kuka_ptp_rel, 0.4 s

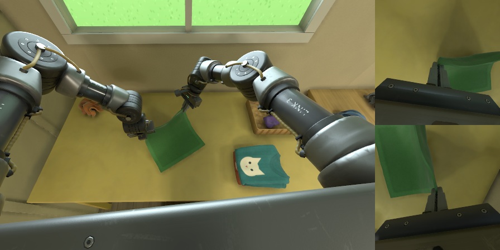R joints 79 -3 -131 38 -35 34 29, 648 -43 936, -1 34 -94, 84 52 18, 3. L joints 90 9 -139 100 -45 -29 -173, 522 158 935, 35 6 -93, 15 -99 -1, 3. Torso joints 923. Base. Head -6 57. Camera 120 -8 1605, 54 -5 -84, -10 -100 0

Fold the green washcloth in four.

R: PTP_REL {A1 -2.20, A2 -1.57, A3 -1.21, A4 -4.72, A5 1.83, A6 1.47, A7 -0.05}
R: GRIP(0.0)
L: PTP_REL {A1 -0.63, A2 -1.02, A3 -2.62, A4 -2.21, A5 3.06, A6 0.09, A7 -0.06}
L: GRIP(1.8)
SET_torso({t1 1.2})
